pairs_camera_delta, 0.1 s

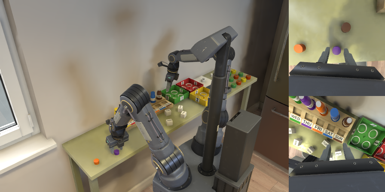R 157 -53 1767, -13 81 57, 34 -50 79, 37. L -151 289 1478, -12 71 70, 84 -30 45, 44. Camera 1053, -2 -85 -53

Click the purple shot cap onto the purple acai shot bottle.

R: position x=+0 y=+0 z=+0 | L: position x=+0 y=+10 z=+6 grip=-40
